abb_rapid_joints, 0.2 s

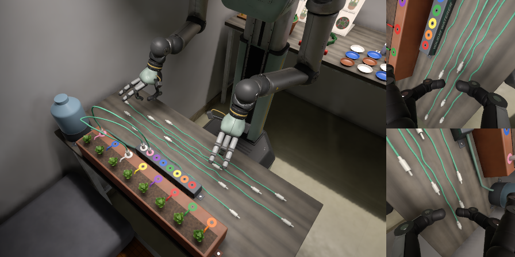R joints -10 12 -17 119 22 -79 21, 485 -214 87, 47 -5 -88, 81 -37 45, 17, tips 0 -18 129, 23 102 129, 0 16 131, -23 102 129. L joints -7 7 -13 119 16 -85 20, 498 200 104, 44 0 -90, -84 -35 -41, 18, tips 0 18 128, 23 -103 129, 0 -17 131, -23 -103 129. Torso joints 810. Base. Camera 971 460 855, -49 -41 -76, -64 77 0
T_ROB_R: MoveAbsJ [-10.3,12.1,-17.1,119.2,21.8,-79.3,21.0], vmax, fine, tool0;
T_ROB_R: g_MoveTo 17.0;
T_ROB_R: Set_thumb [0.0,-18.2,129.1];
T_ROB_R: Set_index [23.0,102.1,129.5];
T_ROB_R: Set_middle [0.0,16.5,130.9];
T_ROB_R: Set_ring [-23.0,102.4,128.8];
T_ROB_L: MoveAbsJ [-7.2,7.0,-13.2,118.9,15.8,-84.8,19.7], vmax, fine, tool0;
T_ROB_L: g_MoveTo 17.5;
T_ROB_L: Set_thumb [0.0,18.2,128.5];
T_ROB_L: Set_index [23.0,-102.7,128.8];
T_ROB_L: Set_middle [0.0,-17.0,130.6];
T_ROB_L: Set_ring [-23.0,-102.5,128.9];
Set_torso [809.6];
Set_base [0.0,0.0,0.0];

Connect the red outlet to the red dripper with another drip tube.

T_ROB_R: MoveAbsJ [-11.3,10.0,-13.5,118.6,16.3,-83.9,14.5], vmax, fine, tool0;
T_ROB_R: g_MoveTo 17.1;
T_ROB_R: Set_thumb [0.0,-18.7,129.5];
T_ROB_R: Set_index [23.0,102.3,129.2];
T_ROB_R: Set_middle [0.0,16.4,130.9];
T_ROB_R: Set_ring [-23.0,102.5,128.7];
T_ROB_L: MoveAbsJ [-8.5,0.3,-0.9,116.7,8.5,-87.5,5.4], vmax, fine, tool0;
T_ROB_L: Set_thumb [0.0,18.2,128.6];
T_ROB_L: Set_index [23.0,-103.5,128.9];
T_ROB_L: Set_middle [0.0,-16.8,130.5];
T_ROB_L: Set_ring [-23.0,-103.4,128.9];
Set_base [0.1,0.0,0.0];
